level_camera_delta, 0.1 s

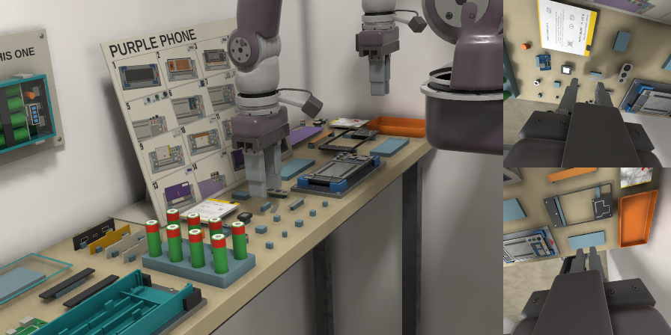R 247 267 1289, 0 100 -1, 56 0 83, 12. L -3 343 959, 1 100 1, 55 -1 84, 35. Base. Camera 394, -2 31 95, 100 7 0

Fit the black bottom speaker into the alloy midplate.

R500500500500500500500 L479508476499500501500 B500500500
